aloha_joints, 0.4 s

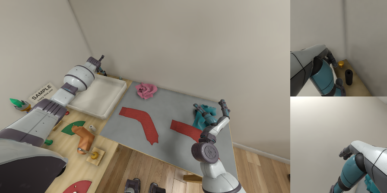R joints -9 27 -13 134 113 49 -16, 528 -273 1034, 96 27 2, 27 -96 11, 119, tips 21 -14 152, 30 130 154, 6 130 155. L joints 53 41 -28 64 14 -64 93, 865 614 860, 39 -10 -92, -26 -97 0, 25, tips 24 -27 134, 25 -90 135, 8 -54 93. Torso joints 532. Base. Camera 148 15 1502, 61 12 -78, 20 -98 0
[0.930, 0.722, -0.491, 1.114, 0.240, -1.111, 1.618, 0.21, 0.024, -0.027, 0.134, 0.025, -0.090, 0.135, 0.008, -0.054, 0.093, -0.155, 0.472, -0.231, 2.331, 1.964, 0.855, -0.278, 1.00, 0.021, -0.014, 0.152, 0.030, 0.130, 0.154, 0.006, 0.130, 0.155, 0.532, 0.000, 0.000, 0.000]

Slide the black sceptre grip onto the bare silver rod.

[0.970, 0.676, -0.504, 1.026, 0.210, -1.071, 1.614, 0.21, 0.024, -0.026, 0.133, 0.025, -0.090, 0.136, 0.008, -0.054, 0.093, -0.154, 0.472, -0.230, 2.329, 1.966, 0.854, -0.278, 1.00, 0.021, -0.013, 0.152, 0.030, 0.130, 0.154, 0.006, 0.130, 0.155, 0.532, 0.000, 0.000, 0.000]
